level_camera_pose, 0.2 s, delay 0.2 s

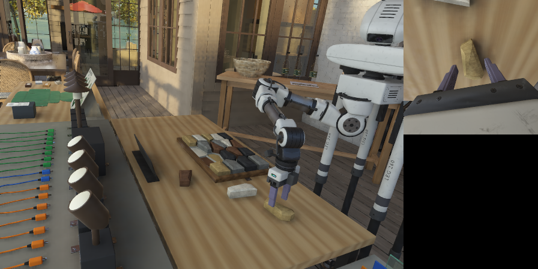R 300 513 813, 0 100 0, 77 0 64, 62. Base. Camera 564, 3 35 94, 100 -8 0
R575628453500600500577500564062 B500500500

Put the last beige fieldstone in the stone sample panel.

R575633453500600500577500564060
